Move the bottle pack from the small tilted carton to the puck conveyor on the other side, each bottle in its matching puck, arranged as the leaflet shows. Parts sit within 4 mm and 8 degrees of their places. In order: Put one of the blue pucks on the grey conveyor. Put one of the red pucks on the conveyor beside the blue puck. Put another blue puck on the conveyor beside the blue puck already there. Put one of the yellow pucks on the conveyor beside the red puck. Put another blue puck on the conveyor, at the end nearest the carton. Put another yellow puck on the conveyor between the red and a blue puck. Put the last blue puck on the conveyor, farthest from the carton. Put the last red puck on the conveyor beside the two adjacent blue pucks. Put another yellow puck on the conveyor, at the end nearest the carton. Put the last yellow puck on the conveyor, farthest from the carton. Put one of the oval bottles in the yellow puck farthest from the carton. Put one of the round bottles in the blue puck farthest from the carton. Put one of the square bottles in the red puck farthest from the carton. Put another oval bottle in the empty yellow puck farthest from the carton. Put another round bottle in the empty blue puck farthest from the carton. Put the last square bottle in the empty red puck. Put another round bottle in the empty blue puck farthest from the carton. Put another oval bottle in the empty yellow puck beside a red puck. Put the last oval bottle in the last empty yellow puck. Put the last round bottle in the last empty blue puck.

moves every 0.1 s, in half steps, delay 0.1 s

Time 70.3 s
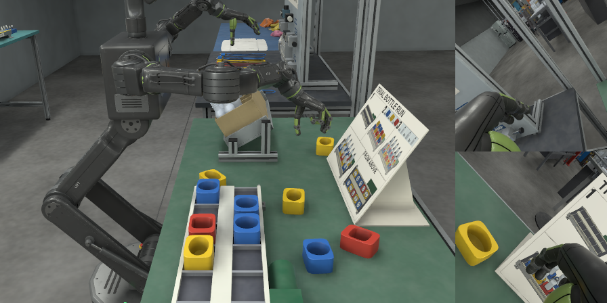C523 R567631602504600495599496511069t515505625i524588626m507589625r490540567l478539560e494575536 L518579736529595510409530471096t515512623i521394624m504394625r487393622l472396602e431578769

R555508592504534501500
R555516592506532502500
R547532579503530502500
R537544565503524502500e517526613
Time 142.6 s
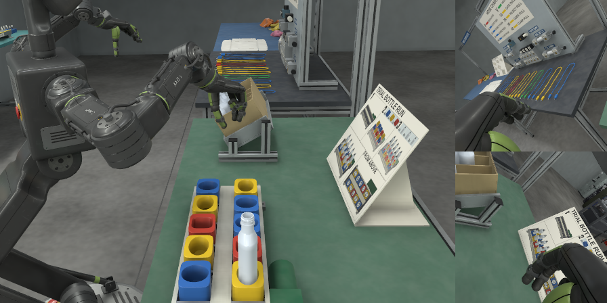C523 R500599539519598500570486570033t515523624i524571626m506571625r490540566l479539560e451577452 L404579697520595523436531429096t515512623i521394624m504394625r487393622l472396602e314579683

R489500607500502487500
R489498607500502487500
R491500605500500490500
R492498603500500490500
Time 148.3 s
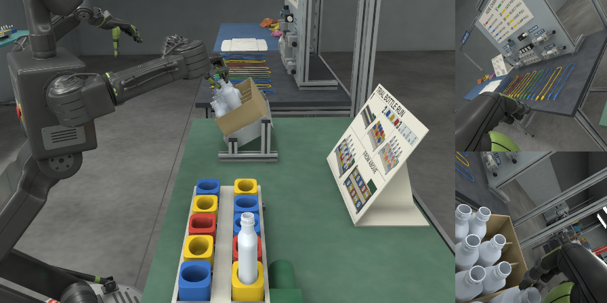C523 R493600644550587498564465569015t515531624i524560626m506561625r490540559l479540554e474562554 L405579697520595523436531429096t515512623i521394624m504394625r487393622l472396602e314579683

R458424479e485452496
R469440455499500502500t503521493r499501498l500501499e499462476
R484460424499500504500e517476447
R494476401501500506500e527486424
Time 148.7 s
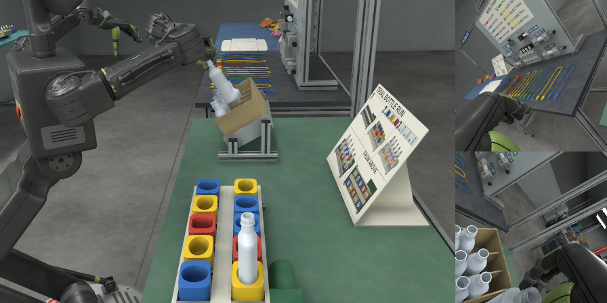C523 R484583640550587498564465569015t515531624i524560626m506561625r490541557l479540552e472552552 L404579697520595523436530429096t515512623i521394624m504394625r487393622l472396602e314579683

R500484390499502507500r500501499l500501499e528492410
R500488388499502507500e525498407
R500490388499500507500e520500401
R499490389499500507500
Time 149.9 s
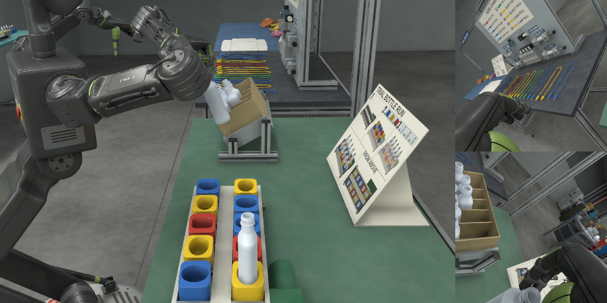C523 R482578570536593498568475569015t515531624i524560626m506561625r490543556l478542551e475557485 L404579697520595523436530429096t515512623i521394624m504394625r487393622l472396602e313579683

R502500392500500510500
R500500390500500510500
R502502389500500510500
R502502392500500510500
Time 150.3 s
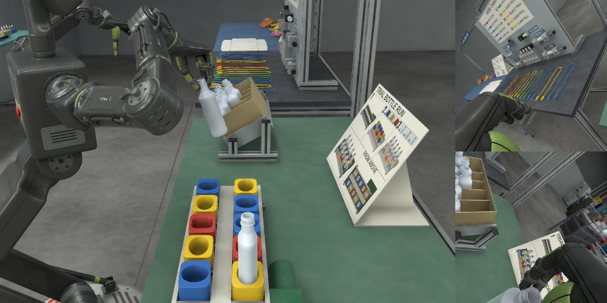C523 R482578547529596499570480569015t515531624i524560626m506561625r490543556l478542551e461568461 L404579697520595523436531429096t515512623i521394624m504394625r487393622l472396602e314579683

R503504393498500509500
R503504393498500509500
R503504393500500510500
R503506393500500510500e424548470
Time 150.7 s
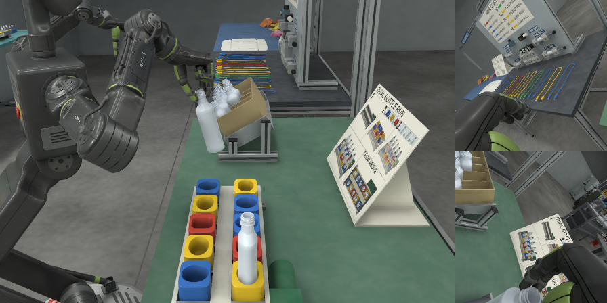C523 R481579523523597499571484569015t515531624i524560626m506561625r490543556l478542551e440579446 L404579697520595523436531429096t515512623i521394624m504394625r487393622l472396602e314579683

R503508393498500509500
R503508393498500509500
R503510393498502509500
R502510394498500509500
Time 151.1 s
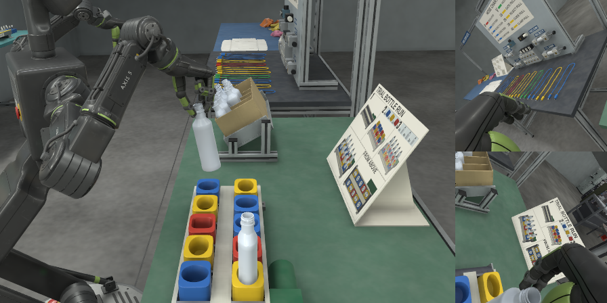C523 R481580499516599499571489569015t515531624i524560626m506561625r490543556l478542551e425588441 L404579697520595523436531429096t515512623i521394624m504394625r487393622l472396602e313579683

R502510394498500509500e467522497
R503510393498500509500e480518499
R503514393498500509500e474506497
R504516396499500507500e459482493
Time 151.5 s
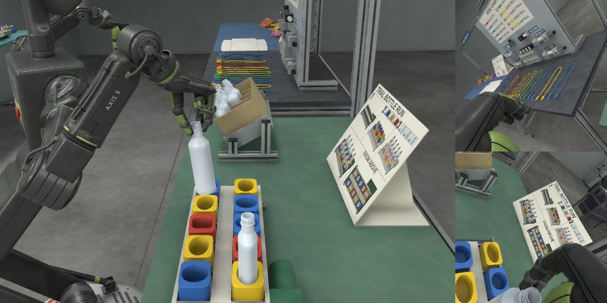C523 R481583475510599500572493569015t515531624i524560626m506561625r490543556l478542551e417593440 L404579697520595523436531429096t515512623i521394624m504394625r487393622l472396602e313579683

R504514396499500507500e458470492
R504514396499500507500e469464494
R502516397499500507500e481462495
R502518397498500506500e492464497
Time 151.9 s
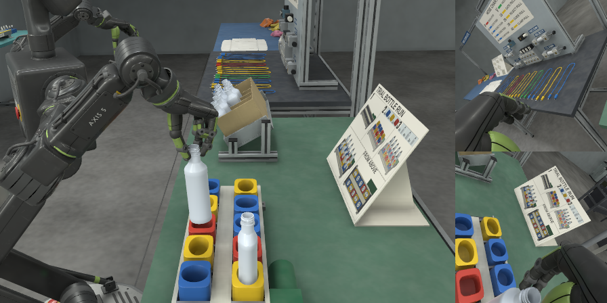C523 R481587452505600501572496570015t515531624i524560626m506561625r490543556l478542551e409588439 L404579697520595523436531429096t515512623i521394624m504394625r487393622l472396602e314579683

R503524406498500506500e498468499
R503530416e501472498
R504534444498500503500e500486500
R501530473
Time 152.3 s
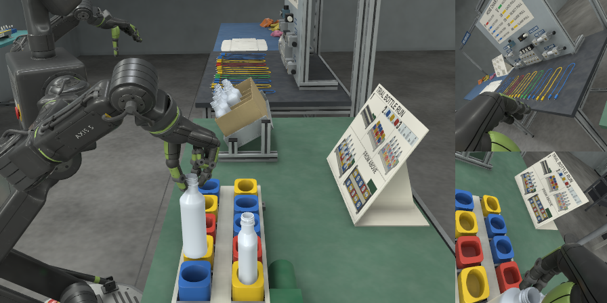C523 R480592431501600501572499569015t515531624i524560626m506561625r490543556l478542551e408581438 L404579697520595523436531429096t515512623i521394624m504394625r487393622l472396602e314579683

R502516494
hold
hold
hold
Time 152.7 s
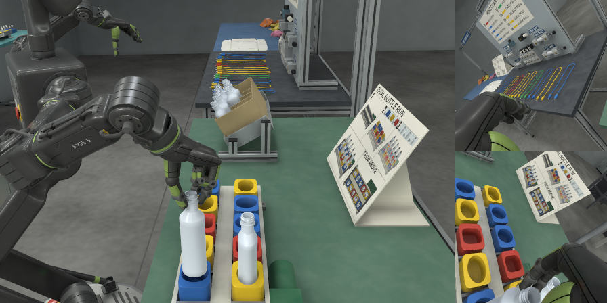C523 R480596427500600500572500570015t515531624i524560626m506561625r490543556l478542551e408581438 L404579697520595523436531429096t515512623i521394624m504394625r487393622l472396602e314579683

hold
hold
R502498504
R502498507
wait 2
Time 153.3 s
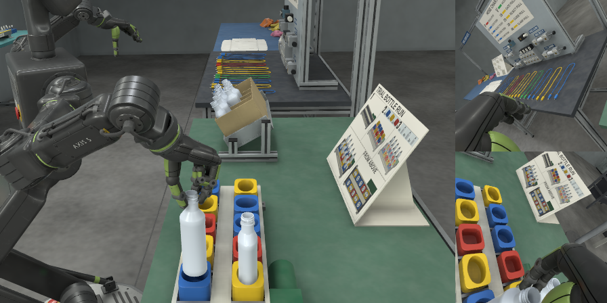C523 R481596427500600500572500569015t515531624i524560626m506561625r490543556l478542551e408581438 L404579697520595523436531429096t515512623i521394624m504394625r487393622l472396602e314579683

R499508507503502500500
R497520510506502499500
R497526508
R499530504
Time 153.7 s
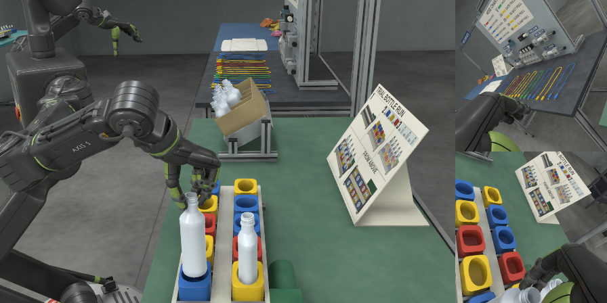C523 R480599428500600502573499569015t515531624i524560626m506561625r490543556l478542551e406582438 L404579697520595523436531429096t515512623i521394624m504394625r487393622l472396602e314579683

R500532503
R502532501
R502528501
R500520503
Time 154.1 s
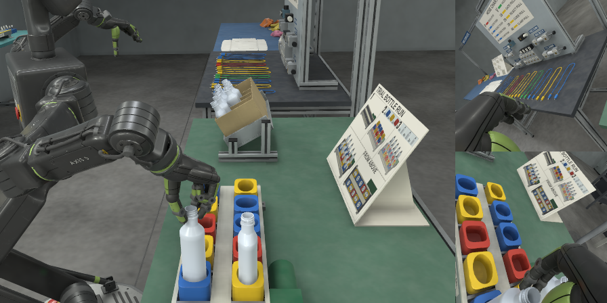C523 R480606428500600502573498569015t515531624i524560626m506561625r490543556l478542551e404585439 L404579697520595523436531429096t515512623i521394624m504394625r487393622l472396602e314579683

R500510503
hold
hold
hold
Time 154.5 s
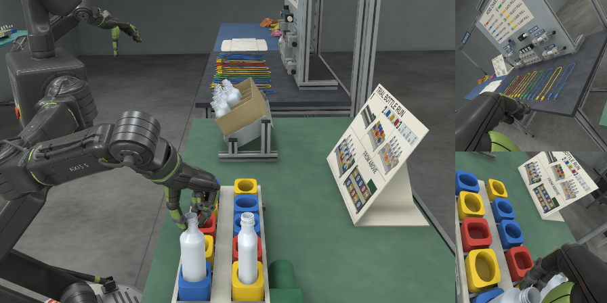C523 R480609429501600502573498569016t515529624i524560626m506561625r490543556l478542551e403586439 L404579697520595523436531429096t515512623i521394624m504394625r487393622l472396602e314579683

Rt502511497i499494498m500495498
Rt500500501i500499500m500499500
Rt500498500i500502500m500502500
Rt500497500i500504500m500504500
Rt500493499i500511499m500509500r500499502l500499501
Rt500493499i500511499m500509500r500498506l500500503
Rt500497500i500506500m500505500r500499505l500499504
Rr500499503l501497504
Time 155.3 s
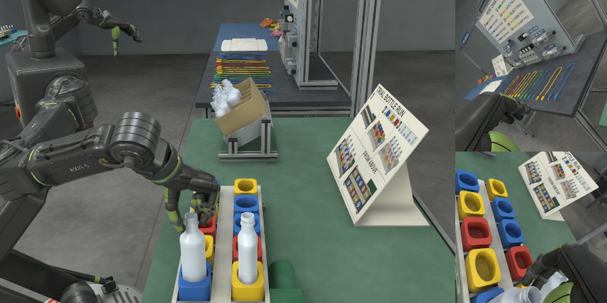C523 R480609428500600502573498569032t515523624i524570625m506569625r490541558l478541552e403586439 L404579697520595523436531429096t515512623i521394624m504394625r487393622l472396602e314579683

R500490503i500499500r500500502l501498505
R502476501r500500502
R503462512r500500502
R504456531r500500502l500500502
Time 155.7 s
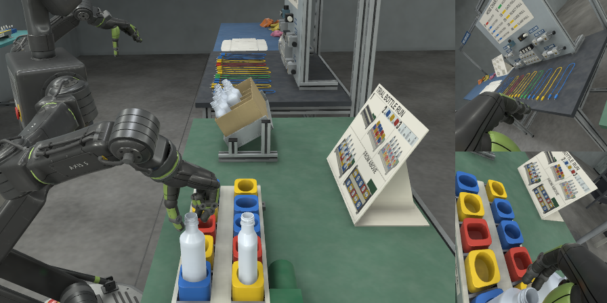C523 R480607428501600502573498569033t515523624i524571625m506571625r490541562l479539558e403585439 L404579697520595523436531429096t515512623i521394624m504394625r487393622l472396602e314579683

R502462558r500500502
R504476585r500500502
R505490603
R505496609
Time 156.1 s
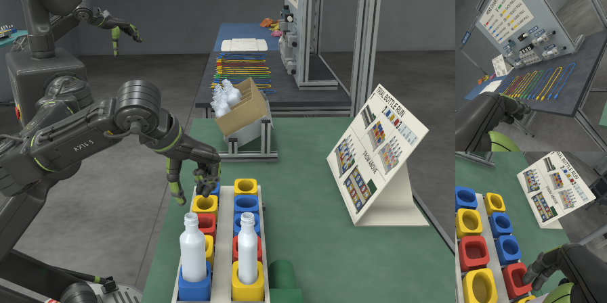C523 R480599440500600502573499569033t515523624i524571625m506571625r490541565l478539560e402584439 L404579697520595523436531429096t515512623i521394624m504394625r487393622l472396602e314579683

R505498609
R505498609e500506500
R505498609501500498500e513504500
R505498609
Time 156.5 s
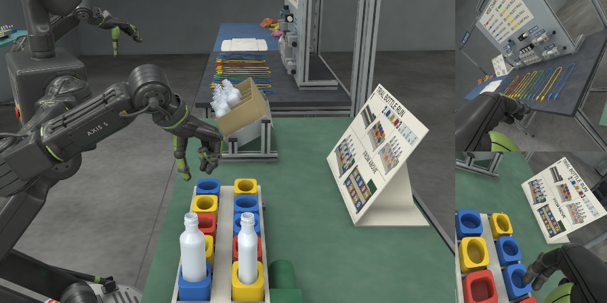C523 R482599463500600501573499569033t515523624i524571625m506571625r490541565l478539560e401585439 L404579697520595523436531429096t515512623i521394624m504394625r487393622l472396602e314579683

R505500609
R505500609
R507500607
R507500607
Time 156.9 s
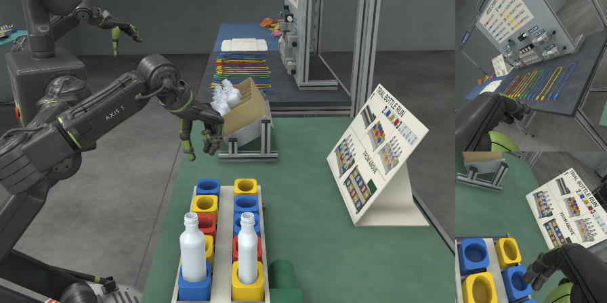C523 R483599487501600501573499569033t515523624i524571625m506571625r490541565l478539560e407583438 L404579697520595523436531429096t515512623i521394624m504394625r487393622l472396602e314579683

R505498606e568492508
R505498606
R507498607501500498500
R505500609
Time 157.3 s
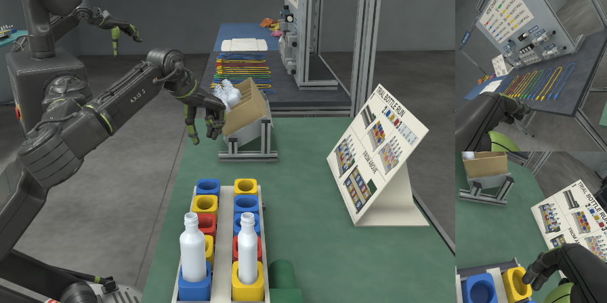C523 R484599510501600501573499569033t515523624i524571625m506571625r490541565l478539560e422580440 L404579697520595523436531429096t515512623i521394624m504394625r487393622l472396602e314579683

R504500608501500496500
R504498608500500490500
R504498608500500490500
R504498608500500490500
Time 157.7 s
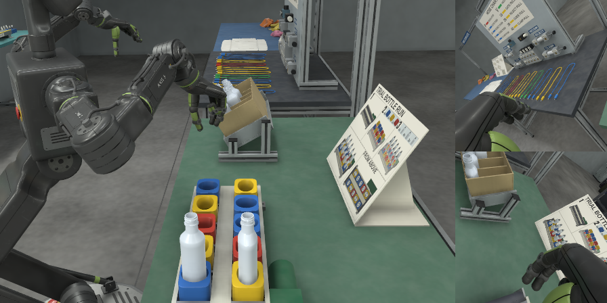C523 R485599534504600501573496569033t515523624i524571625m506571625r490541565l478539560e444578448 L404579697520595523436531429096t515512623i521394624m504394625r487393622l472396602e314579683

R504500608500500487500e601490588
R502500607500500487500e592486596
R501498605500500487500e585492606
R501498605500500487500e576498614
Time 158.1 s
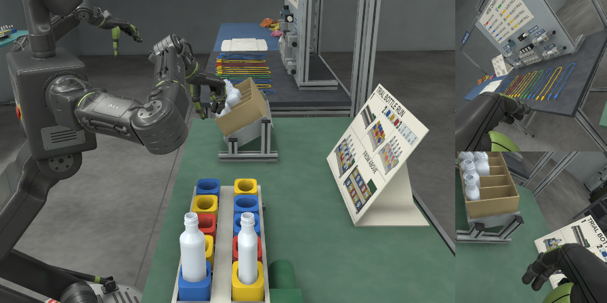C523 R486599557513599500572491569033t515523624i524571625m506571625r490541565l478539560e467576467 L404579697520595523436531429096t515512623i521394624m504394625r487393622l472396602e314579683

R502498607500500487500e562492618
R502498607501500486500
R502498604500500484500
R502498604500500484500
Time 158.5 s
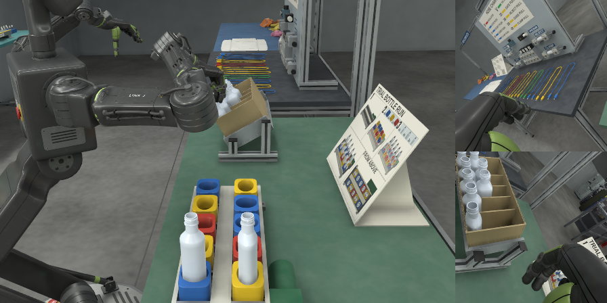C523 R487599581522598500571484569033t515523624i524571625m506571625r490541565l478539560e481575493 L404579697520595523436531429096t515512623i521394624m504394625r487393622l472396602e314579683

R502500604498500486500
R501500605500500487500e506488612
R501498605501500486500e497484607
R502498604501500486500
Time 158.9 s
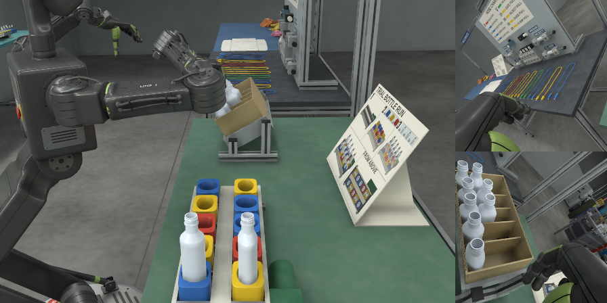C523 R488599605532595498569478569033t515523624i524571625m506571625r490541565l478539560e485573519 L404579697520595523436531429096t515512623i521394624m504394625r487393622l472396602e314579683

R503500602500500487500
R503498602500500487500
R503498602500500487500
R503498605500498487500e462494593
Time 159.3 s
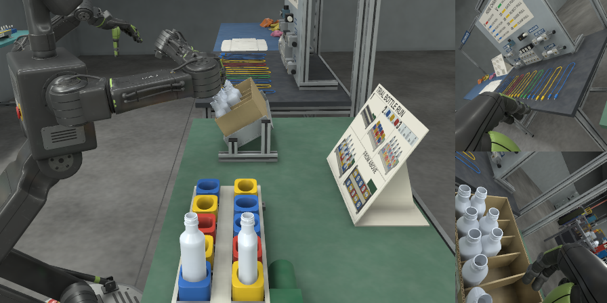C523 R490599628541591497567472568033t515523624i524571625m506571625r490541565l478539560e481571541 L405579697520595523436531429096t515512623i521394624m504394625r487393622l472396602e314579683

R506502599502498488500e458492584
R509504591502500491500e456504578
R512510571501500493500e461510561
R514518544
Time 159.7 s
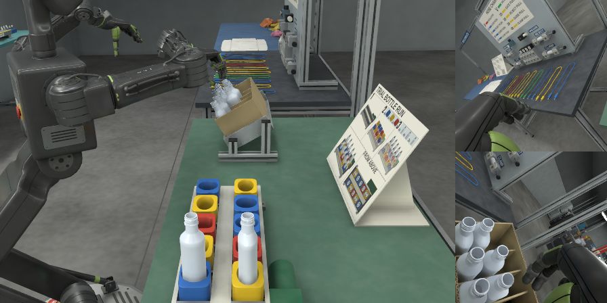C523 R491600650548588496565468569033t515523624i524571625m506571625r490541565l478539560e472570561 L404579697520595523436531429096t515512623i521394624m504394625r487393622l472396602e314579683

R512514517502498497500
R509506502
R502500497
hold
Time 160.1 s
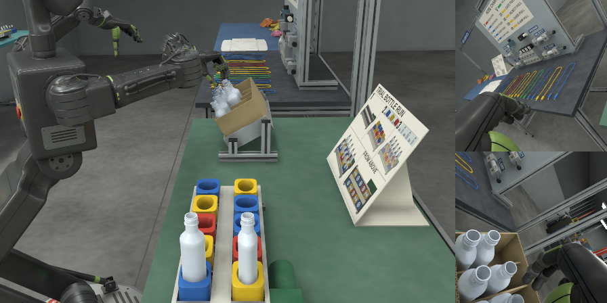C523 R493603657550587497564466569033t515523624i524571625m506571625r490541565l478539560e469572565 L405579697520595523436531429096t515512623i521394624m504394625r487393622l472396602e314579683

hold
hold
hold
R499498492
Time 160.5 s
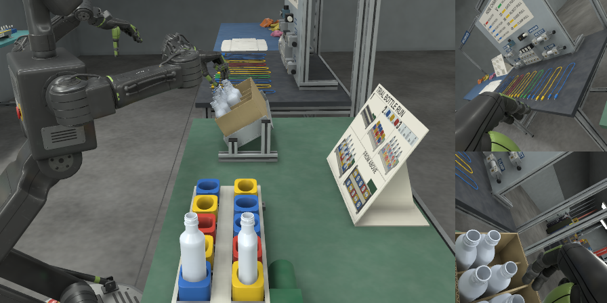C523 R493603657550587497564466569033t515523624i524571625m506571625r490541565l478539560e469572565 L404579697520595523436531429096t515512623i521394624m504394625r487393622l472396602e314579683

hold
hold
hold
R504504498
R512512497500502500500
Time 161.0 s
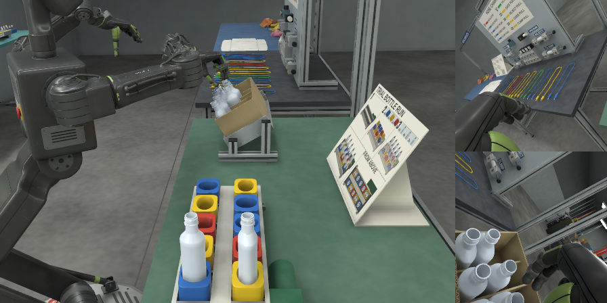C523 R493603656550587497564466569033t515523624i524571625m506571625r490541565l478539560e470572565 L405579697520595523436531429096t515512623i521394624m504394625r487393622l472396602e314579683

R521526496
R524534496
R518532497
R512520497
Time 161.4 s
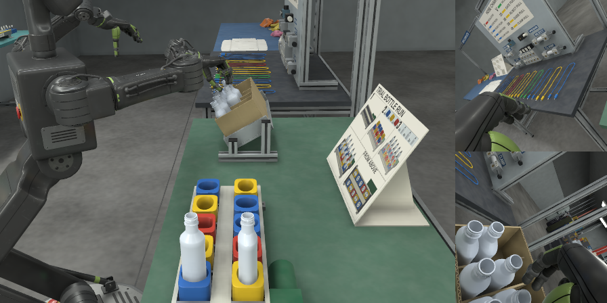C523 R497609656550587496564466569033t515523624i524571625m506571625r490541565l478539560e470576564 L404579697520595523436531429096t515512623i521394624m504394625r487393622l472396602e314579683

R505508497
hold
hold
hold
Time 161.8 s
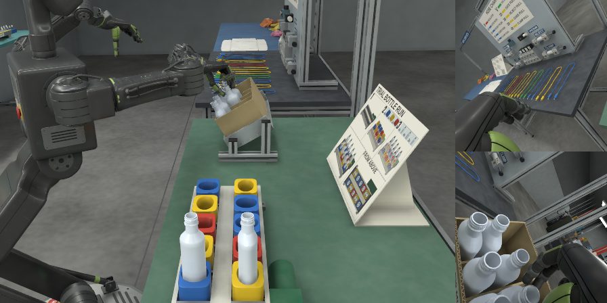C523 R499612656550587497564466569033t515523624i524571625m506571625r490541565l478539560e470578564 L404579697520595523436531429096t515512623i521394624m504394625r487393622l472396602e314579683

Rt500504500i500496500m500496500
hold
Rt500504500i500496500m500496500
Rt500504500i500496500m500496500
Ri500496500m500496500
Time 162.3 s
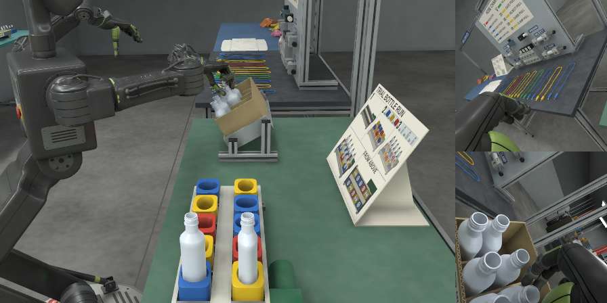C523 R499612656550587497564466568024t515527624i524566625m506566625r490541565l478539560e470578564 L405579697520595523436531429096t515512623i521394624m504394625r487393622l472396602e314579683

Rt500503500i500496500m500496500
Rt500503500i500496500m500496500
Rt500499500i499500500m500495500
Rt500505499i499498499m500499499l501500499
Rt501514496i499494498m500496497r500500498l501500497
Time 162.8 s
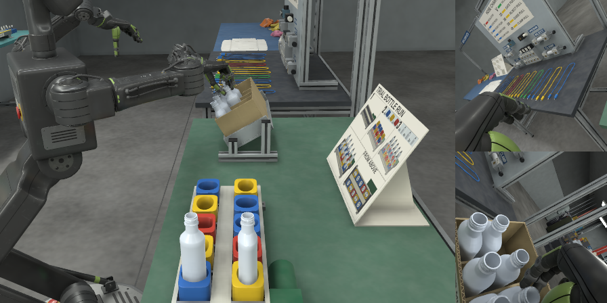C523 R499612656550587497564466568019t515529625i524563626m506562626r490541565l478539560e470578564 L405579697520595523436531429096t515512623i521394624m504394625r487393622l472396602e314579683

R498496499t501517495i499493498m500495497r500500497
R491484498i499493498m500494498r500500497l501500497
R481466498i499492498m499493498r500500497l501500497
R466440498m499492497r500500497e490462510
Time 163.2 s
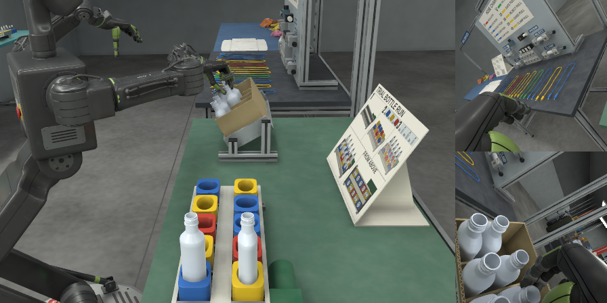C523 R498611656550587497564466569016t515531624i524563625m507562625r490541563l479539557e470577564 L405579697520595523436530429096t515512623i521394624m504394625r487393622l472396602e314579683

R454418500t502515496i498491498r500500497l500500498
R447406499t502516495r500500497l500500498
R448410495i498491497l500500498e476432511
R461424475t502517495r500501498l500501498e489432491
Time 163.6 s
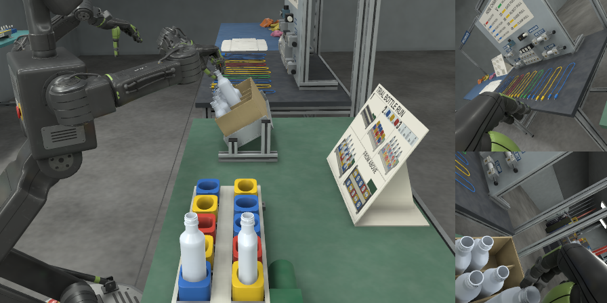C523 R489595657550587497564465568016t515531624i523562626m506562625r490540559l479539554e468568566 L404579697520595523436531429096t515512623i521394624m504394625r487393622l472396602e314579683

R478440447m500492497e513464467
R496460415t502519494i499490497r500501499l500501499
R509474395t502521493i499489496m500490496r499501499l500501499
R514480386
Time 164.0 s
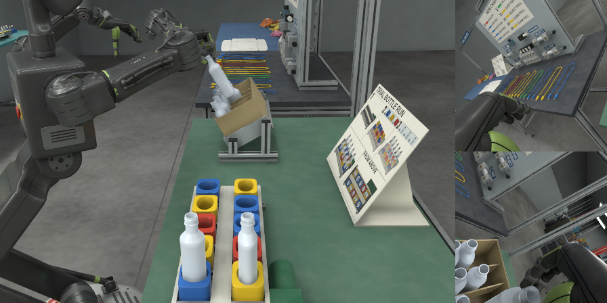C523 R483582647550587497564465569015t515531624i523562625m506562625r490541557l479540552e470559559 L404579697520595523436531429096t515512623i521394624m504394625r487393622l472396602e314579683

R514484386r499501499l500501499
R514486386r500501499e532498408
R511488386e526496403
R512488385499502504500e521500397
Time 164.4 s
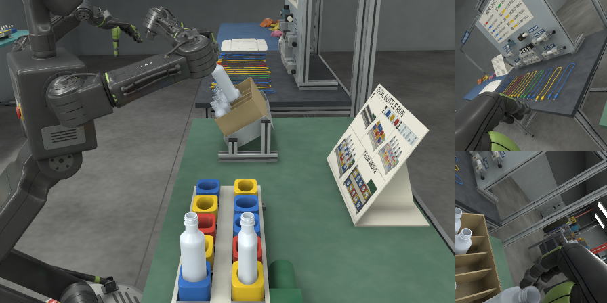C523 R486578623550587497564465569015t515532624i524561625m506561625r490542556l478541551e479558539 L405579697520595523436531429096t515512623i521394624m504394625r487393622l472396602e314579683

R515488384499502507500e514506396
R517490386498500509500e507512391
R516490387498500509500e500514388
R516492387500500510500
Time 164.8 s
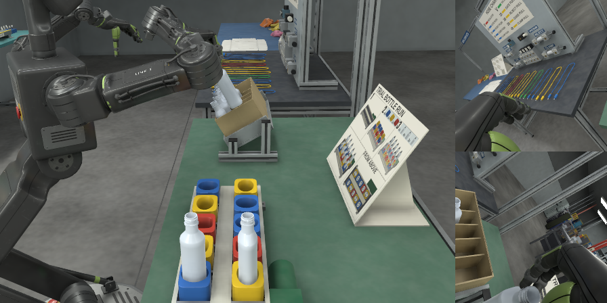C523 R489576598547588497565467568015t515532624i524561625m506561625r490543556l478541551e483559515 L405579697520595523436530429096t515512623i521394624m504394625r487393622l472396602e314579683

R514492386500500510500
R514494386500500510500
R516494387500500510500
R517496386498500512500
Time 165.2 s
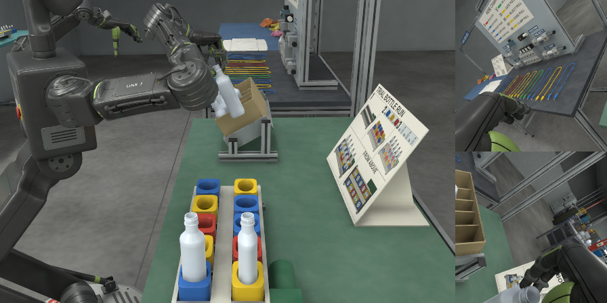C523 R492575574541591498567472569015t515532624i524561625m506561625r490543556l478541551e479564490 L404579697520595523436531429096t515512623i521394624m504394625r487393622l472396602e314579683

R516496387498500512500
R516498387500500513500
R516500387500500513500
R516500387498500512500
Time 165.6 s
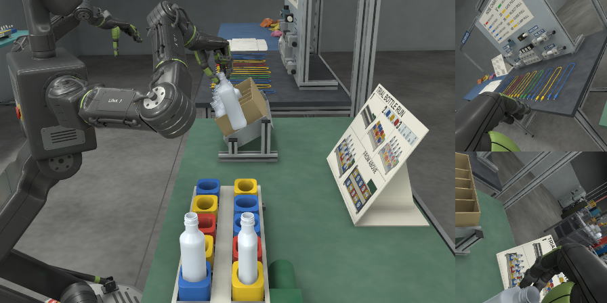C523 R495574549533594498569477569015t515532624i524561625m506561625r490543556l478541551e466571467 L404579697520595523436531429096t515512623i521394624m504394625r487393622l472396602e314579683

R516500390498500512500
R516502390500500513500
R516504390500500513500
R516506390500500510500
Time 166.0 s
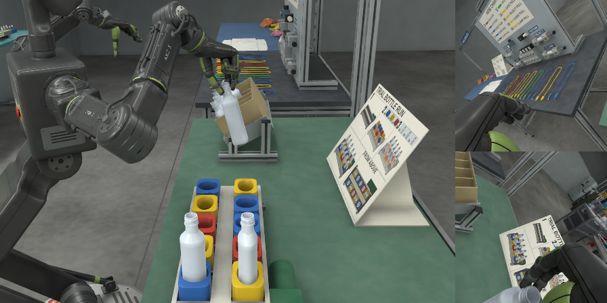C523 R497575525524597498570484569015t515532624i524561625m506561625r490543556l478541551e449576451 L404579697520595523436531429096t515512623i521394624m504394625r487393622l472396602e314579683

R517508388500502510500e441514468
R516508390500500513500e455514477
R517508391500500513500e463512486
R517512391498500512500e469508488
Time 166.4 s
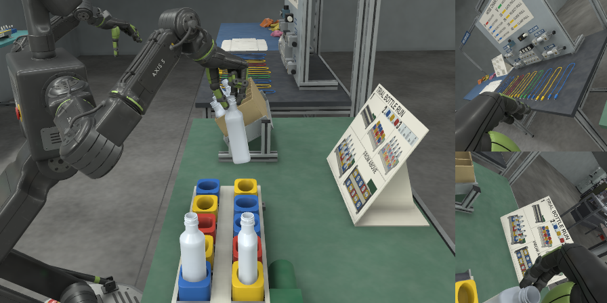C523 R500577501516599499571489569015t515532624i524561625m506561625r490543556l478541551e435579444 L404579697520595523436531429096t515512623i521394624m504394625r487393622l472396602e314579683

R517514391498500509500e478506493
R516514393498500509500
R515516392500500510500t503521492r500501500
R516522393500500510500
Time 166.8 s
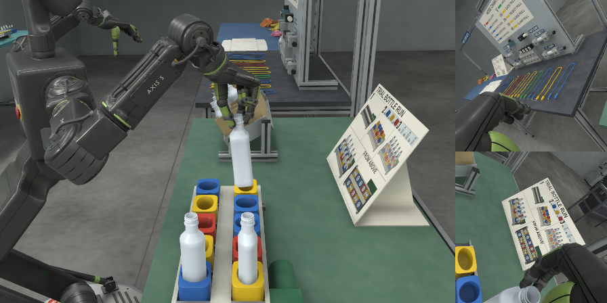C523 R503580476508600500572494569015t515532624i524561625m506561625r490543556l478541551e430581442 L404579697520595523436531429096t515512623i521394624m504394625r487393622l472396602e314579683

R515530397498500509500
R513544416498500506500
R510554436498500506500
R507552462
